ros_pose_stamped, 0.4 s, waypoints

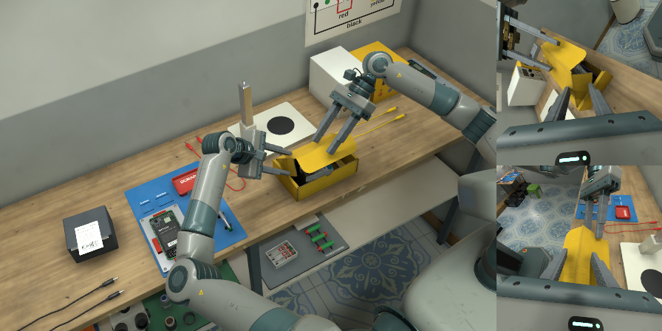R 636 -153 152, -7 72 -69, 99 -5 -15, 59. L 676 -47 106, -5 -74 -67, -58 56 -58, 47. Base. Camera -54 480 1081, 59 -33 -74, -54 -84 -6
right_pose: {position: {x: 0.6364, y: -0.1530, z: 0.1517}, orientation: {x: -0.686, y: -0.611, z: -0.233, w: 0.318}}
right_gripper: {position: 0.0591}
left_pose: {position: {x: 0.6757, y: -0.0471, z: 0.1064}, orientation: {x: 0.271, y: -0.872, z: 0.380, w: 0.148}}
left_gripper: {position: 0.0468}
base: {forward: 0.0000, left: 0.0000, turn_left: 0.000}

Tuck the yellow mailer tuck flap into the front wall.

right_pose: {position: {x: 0.6292, y: -0.1488, z: 0.1304}, orientation: {x: -0.631, y: -0.662, z: -0.358, w: 0.190}}
right_gripper: {position: 0.0463}
left_pose: {position: {x: 0.6789, y: 0.0136, z: 0.1150}, orientation: {x: 0.285, y: -0.867, z: 0.389, w: 0.122}}
left_gripper: {position: 0.0436}
base: {forward: 0.0000, left: -0.0001, turn_left: 0.000}
